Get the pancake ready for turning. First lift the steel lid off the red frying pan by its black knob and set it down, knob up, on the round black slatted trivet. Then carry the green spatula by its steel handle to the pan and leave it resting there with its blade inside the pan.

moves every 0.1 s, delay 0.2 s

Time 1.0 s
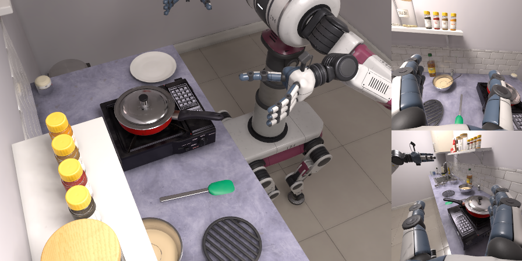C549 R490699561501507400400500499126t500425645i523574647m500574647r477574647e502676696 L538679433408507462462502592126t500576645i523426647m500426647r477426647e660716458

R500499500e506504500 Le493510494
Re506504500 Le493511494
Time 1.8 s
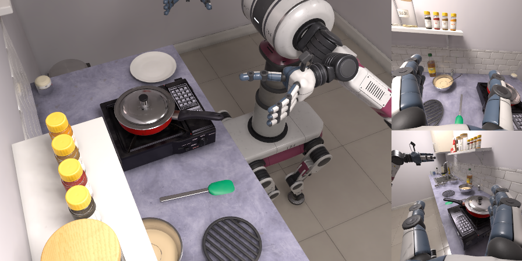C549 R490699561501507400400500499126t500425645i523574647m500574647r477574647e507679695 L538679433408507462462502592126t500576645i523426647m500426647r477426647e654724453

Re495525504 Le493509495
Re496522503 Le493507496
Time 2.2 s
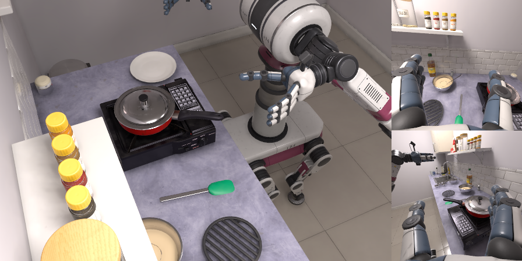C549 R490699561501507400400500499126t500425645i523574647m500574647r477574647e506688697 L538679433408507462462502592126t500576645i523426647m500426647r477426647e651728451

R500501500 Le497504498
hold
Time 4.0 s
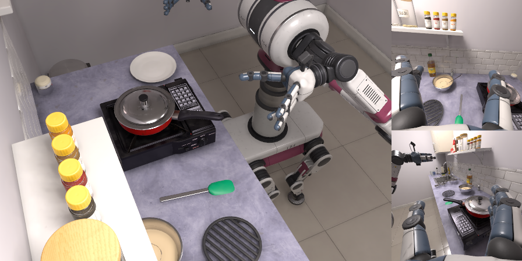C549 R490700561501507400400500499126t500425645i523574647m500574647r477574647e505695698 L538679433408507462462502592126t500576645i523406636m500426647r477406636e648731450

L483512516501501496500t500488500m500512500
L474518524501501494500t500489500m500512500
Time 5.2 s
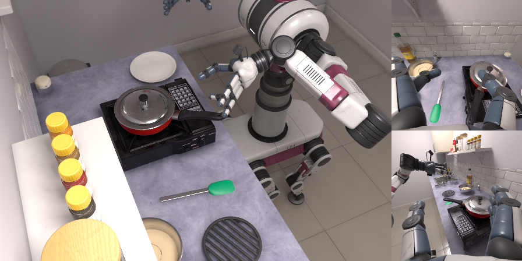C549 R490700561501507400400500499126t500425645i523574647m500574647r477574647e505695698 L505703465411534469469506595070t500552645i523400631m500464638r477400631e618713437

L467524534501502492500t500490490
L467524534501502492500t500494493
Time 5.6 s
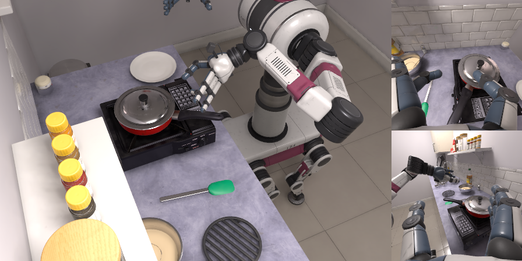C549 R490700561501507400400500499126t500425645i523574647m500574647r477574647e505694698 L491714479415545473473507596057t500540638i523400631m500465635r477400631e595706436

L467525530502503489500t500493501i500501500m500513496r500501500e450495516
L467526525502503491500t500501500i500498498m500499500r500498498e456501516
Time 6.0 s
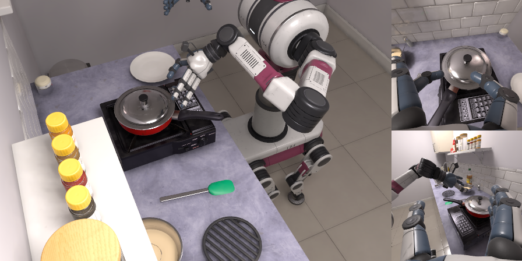C549 R490700561501507400400500499126t500425645i523574647m500574647r477574647e505694698 L476725492422558478478508597045t500534636i523402633m500472633r477402633e572702441

L478523502501501496500i500497498r500497498
L484519498501501497500
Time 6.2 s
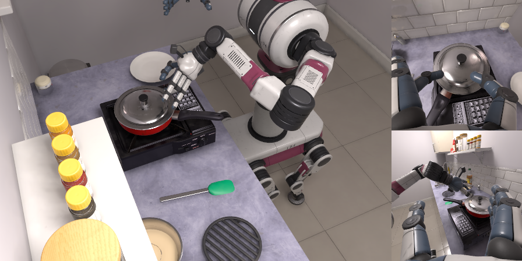C549 R490700561501507400400500499126t500425645i523574647m500574647r477574647e505695698 L470731495424561479480508598050t500535634i523402633m500467634r477402633e564703444

L488513497501501498500i500496496r500496496
L493507498500501499500i500497497r500497497
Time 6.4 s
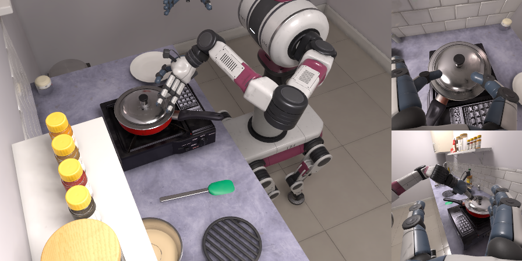C549 R490700561501507400400500499126t500425645i523574647m500574647r477574647e505695698 L465735495426564480480508598053t500536633i523400632m500465635r477400632e560705446

hold
hold
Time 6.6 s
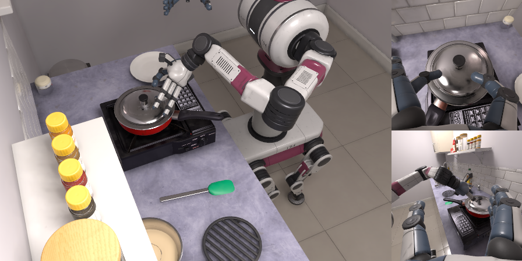C549 R490700561501507400400500499126t500425645i523574647m500574647r477574647e505695698 L463738495427565481481508598053t500536634i523399631m500465635r477399631e559706447

hold
L494508498t500497497m500504496
L487516498t500495495m500505496
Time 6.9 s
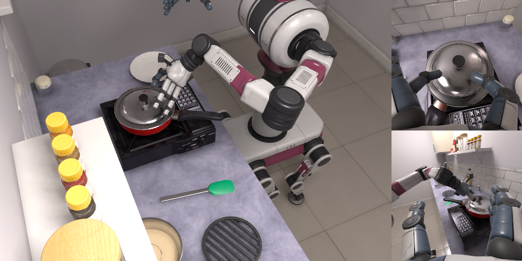C549 R490700561501507400400500499126t500425645i523574647m500574647r477574647e505695698 L463738495426565481482508598053t500536634i523397629m500465635r477397629e558706447

L483520498
L482518497501501501500m500504499
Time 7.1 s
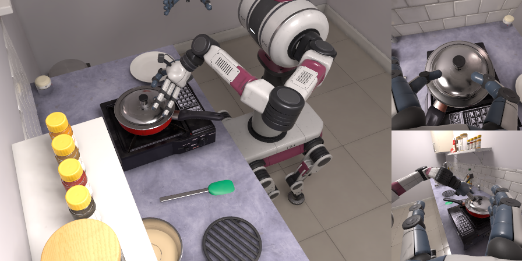C549 R490700561501507400400500499126t500425645i523574647m500574647r477574647e505695698 L462739495426565481482508598052t500536633i523397629m500466634r477397629e558707447

L484515497t500499499m500505499
L487511497t500499500m500505500
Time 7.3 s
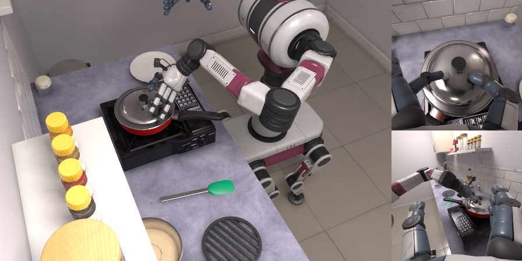C549 R490700561501507400400500499126t500425645i523574647m500574647r477574647e505695698 L458743494427565481482508598045t500532630i523397629m500469631r477397629e556708448

L492505498t500497501m500505500
L497502500t500493501m500505500
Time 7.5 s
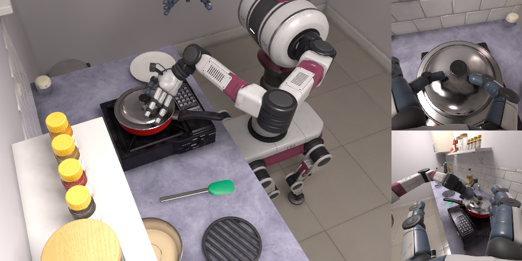C549 R490700561501507400400500499126t500425645i523574647m500574647r477574647e505695698 L455747493426565482482507598042t500531628i523397629m500471631r477397629e555710448

Lm500505500
Lm500505500
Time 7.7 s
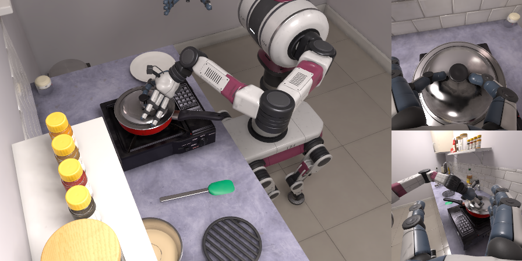C549 R490700561501507400400500499126t500425645i523574647m500574647r477574647e505695698 L453748493426565482482507598039t500531628i523397629m500474631r477397629e554711448

Lt500497500m500505500
Lt500497500m500505500
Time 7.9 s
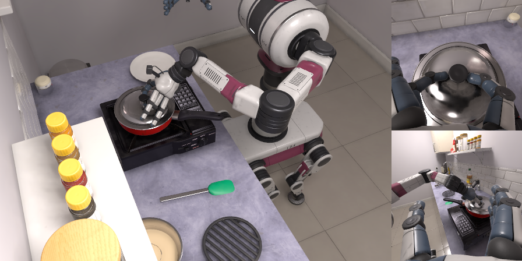C549 R490700561501507400400500499126t500425645i523574647m500574647r477574647e505695698 L453748493426565482482507598032t500527629i523397629m500477631r477397629e554711449

Lt500497500m500505500
Lt500496499m500505500
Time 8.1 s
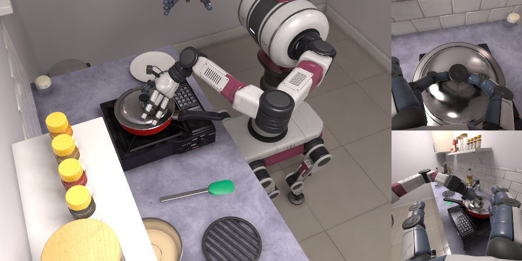C549 R490700561501507400400500499126t500425645i523574647m500574647r477574647e505695698 L453748493426565482482507598027t500525629i523397629m500480631r477397629e554711449

Lt500496499m500505500
Lt500497498i500501501m500506497r500501501
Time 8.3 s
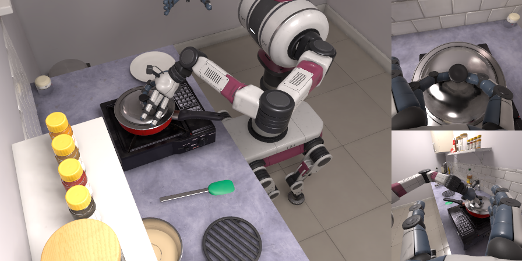C549 R490700561501507400400500499126t500425645i523574647m500574647r477574647e505695698 L453748493426565482482507598023t500524630i523397629m500483631r477397629e554711449

Lt500490494i500505504m500517489r500505504
Lt500488493i500506505m500519487r500506505
Lt500491496i500506505m500514492r500506505
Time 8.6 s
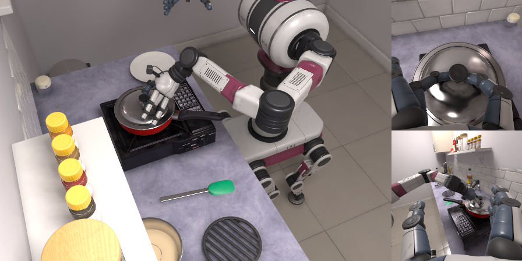C549 R490700561501507400400500499126t500425645i523574647m500574647r477574647e505695698 L453748493426565482482507598020t500522629i523397629m500484631r477397629e554711449

Lt500489495i500506505m500517491r500506505
Lt500487493i500506505m500520488r500506505
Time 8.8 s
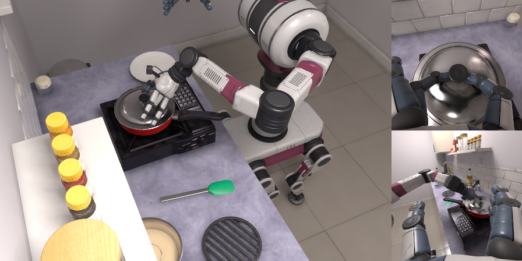C549 R490700561501507400400500499126t500425645i523574647m500574647r477574647e505695698 L453748493426565482482507598019t500522629i523401632m500485630r477401632e554711449

Li500507505r500507505
Lt500489494i500507504m500517490r500507504
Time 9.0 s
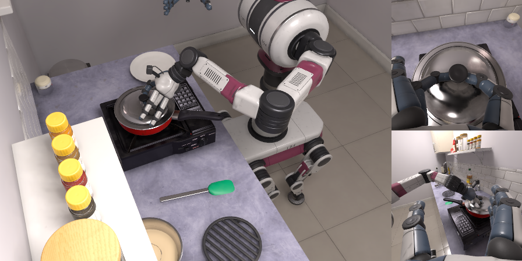C549 R490700561501507400400500499126t500425645i523574647m500574647r477574647e505695698 L453748493426565482482507598019t500522629i523404634m500485630r477404634e554711449

Lt500487493i500507504m500520488r500507504
Lt500485492i500507504m500523485r500507504
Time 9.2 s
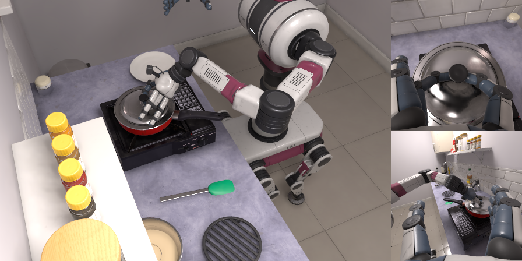C549 R490700561501507400400500499126t500425645i523574647m500574647r477574647e505695698 L453748493426565482482507598019t500522629i523407637m500485630r477407637e554711448

L500493500t500482490i500507504m500527481r500507504
L500482500t500480488i500507504m500529478r500507504e500493501
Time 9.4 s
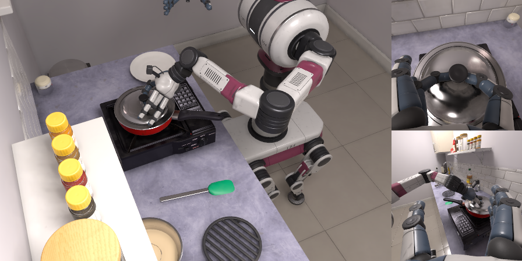C549 R490700561501507400400500499126t500425645i523574647m500574647r477574647e505695698 L453748493426565482482507598019t500522629i523412640m500485630r477412640e554711448

L503468496t500479487m500530477e504487500
L509460488t500482489i500504502m500526481r500505502e512484496
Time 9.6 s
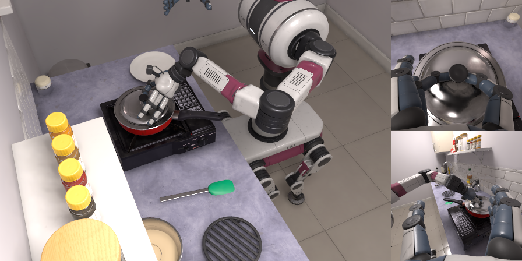C549 R490700561501507400400500499126t500425645i523574647m500574647r477574647e505695698 L453748493426565482482507598018t500522629i523416642m500485630r477416642e554711449

L516463477500498500500m500525482r500503501e521485491
L522475467500494500500t500481488m500528479r500503501e527491487
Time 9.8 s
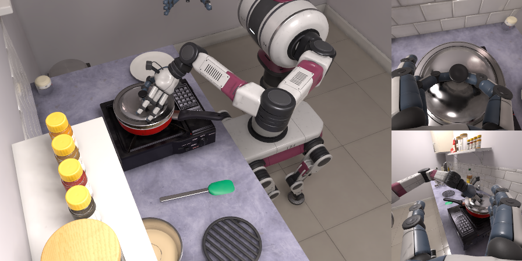C549 R490700561501507400400500499126t500425645i523574647m500574647r477574647e505695698 L453742492426565482482507598018t500522629i523419644m500485630r477418644e554709448

L527487461500491500500t500479486m500530476r500504502e529498486
L529495458500489500500i500501500
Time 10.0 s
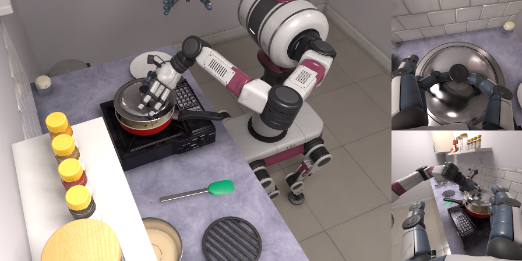C549 R490700561501507400400500499126t500425645i523574647m500574647r477574647e505695698 L456733488426564481481507598018t500522629i523421645m500485631r477419644e559705447

L530500456500488499500
L530504455499489499500
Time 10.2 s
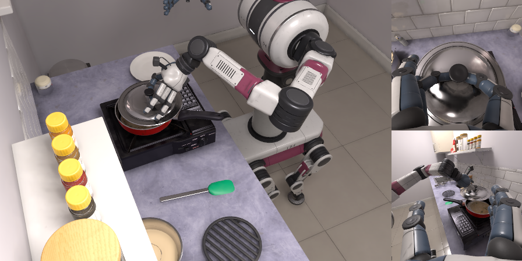C549 R490700561501507400400500499126t500425645i523574647m500574647r477574647e505695698 L462730480427564477475507597018t500522629i523422645m500486631r477419644e565705444

L530505455499491500500
L530505455500491500500
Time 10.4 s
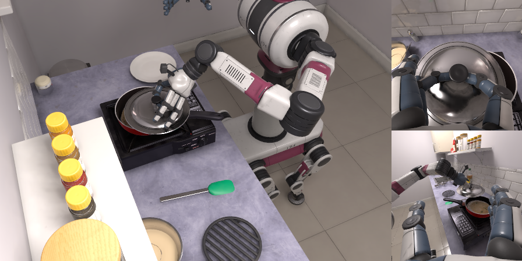C549 R490700561501507400400500499126t500425645i523574647m500574647r477574647e505695698 L468730471430565471467507594018t500522629i523423645m500485631r477419644e572705441

L530504456500491499500
L530504456500490499500e535511493
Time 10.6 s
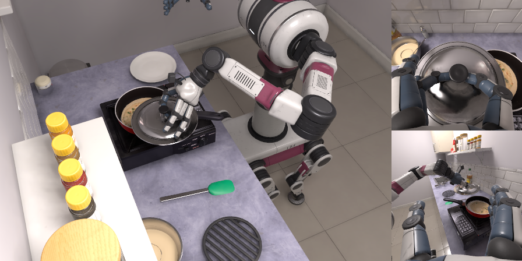C549 R490700561501507400400500499126t500425645i523574647m500574647r477574647e505695698 L475731461432564466461508592018t500522629i523423645m500485631r477419644e580707438

L530504456500490500500e534512495
R500500500 L531505455500491500500e534512497
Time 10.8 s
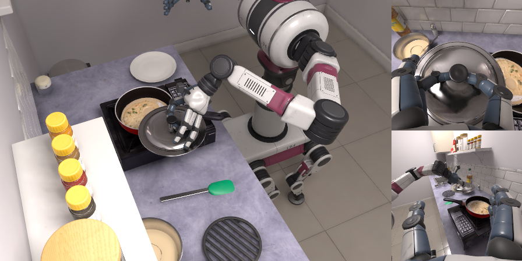C549 R490700561501507400400500499126t500425645i523574647m500574647r477574647e505695698 L481732452434564461455508589018t500522629i523423645m500485631r477419644e588708436

L530504455500491500500
L530504455500490499500
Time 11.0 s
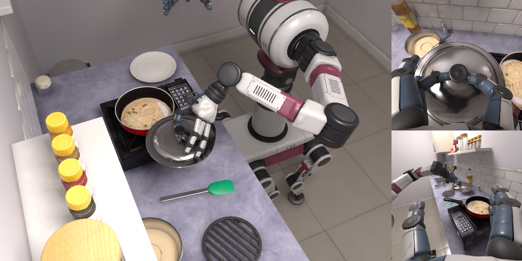C549 R490700561501507400400500499126t500425645i523574647m500574647r477574647e505695698 L488733442437565457449507586018t500522629i523423645m500485631r477419644e596711435

L530504456499490499500
L530504456499491500500
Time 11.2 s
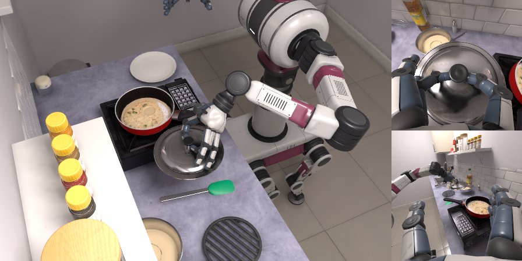C549 R490700561501507400400500499126t500425645i523574647m500574647r477574647e505695698 L494734433440565453444507582018t500522629i523423645m500485631r477419644e603714435

L530504456500491500500
L530504455500491500500
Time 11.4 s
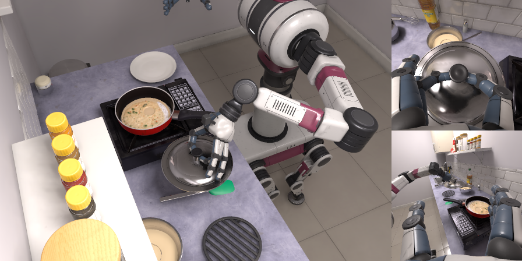C549 R490700561501507400400500499126t500425645i523574647m500574647r477574647e505695698 L501735423444565449438508578018t500522629i523423645m500485631r477419644e609715435

L530505456500490500500
L530508457499488500500
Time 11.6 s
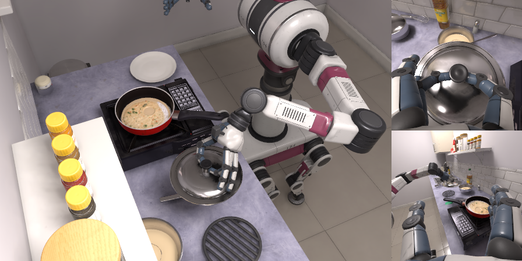C549 R490700561501507400400500499126t500425645i523574647m500574647r477574647e505695698 L507736414447565445433508574018t500522629i523423645m500485631r477419644e615717436

L528515459499488500500
L525523462500489500500
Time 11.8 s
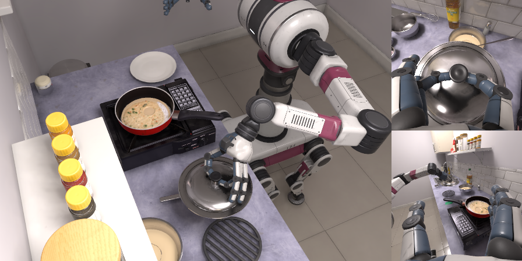C549 R490700561501507400400500499126t500425645i523574647m500574647r477574647e505695698 L514737404451565442428508569018t500522629i523423645m500485631r477419644e620718437

L521533468500490500500
L517541475500492500500
